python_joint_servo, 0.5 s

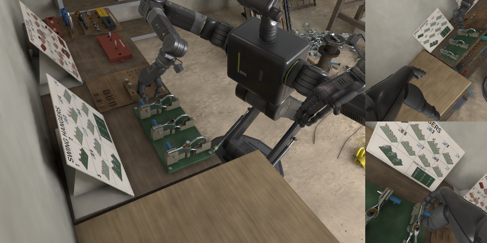R joints 131 45 -106 121 74 -89 98, 492 -185 114, 0 0 -100, 92 -40 0, 24, tips 14 28 124, 24 67 125, 7 66 125, -10 40 66, -21 39 60. L joints 127 80 -54 108 114 -109 12, 326 366 311, 0 0 -100, -87 49 0, 96, tips 15 12 123, 21 -106 124, 4 -106 125, -13 -107 122, -28 -104 102. Torso joints 171. Base. Camera 999 546 861, -48 -52 -71, -75 67 2
right.servo_j([2.279, 0.778, -1.850, 2.105, 1.300, -1.551, 1.703])
right.gripper.move(0.024)
right.move_thumb(0.014, 0.028, 0.124)
right.move_index(0.024, 0.067, 0.125)
right.move_middle(0.007, 0.066, 0.125)
right.move_ring(-0.010, 0.040, 0.066)
right.move_little(-0.021, 0.039, 0.060)
left.servo_j([2.211, 1.400, -0.937, 1.887, 1.997, -1.901, 0.206])
left.gripper.move(0.096)
left.move_thumb(0.015, 0.012, 0.123)
left.move_index(0.021, -0.106, 0.124)
left.move_middle(0.004, -0.106, 0.125)
left.move_ring(-0.013, -0.107, 0.122)
left.move_little(-0.028, -0.104, 0.102)
torso.move(0.171)
base.move(0.000, 0.000, 0.000)

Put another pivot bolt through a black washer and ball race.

right.servo_j([2.289, 1.240, -1.859, 2.150, 1.311, -1.280, 0.976])
right.move_thumb(0.015, 0.028, 0.124)
right.move_middle(0.007, 0.067, 0.125)
left.servo_j([2.209, 1.401, -0.937, 1.887, 1.995, -1.901, 0.205])
